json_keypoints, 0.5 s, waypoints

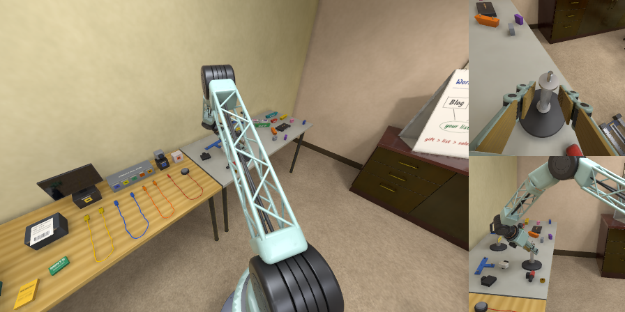R 745 -620 118, -38 -62 -68, -85 52 0, 52. Camera 42 150 812, 57 -55 -61, -69 -72 0
{"arm": {"points": [791.2, -545.5, 199.9, 775.8, -639.2, 118.1, 714.5, -601.5, 118.2]}}

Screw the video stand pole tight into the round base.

{"arm": {"points": [758.4, -600.5, 269.8, 774.9, -641.1, 152.5, 713.8, -603.3, 152.8]}}
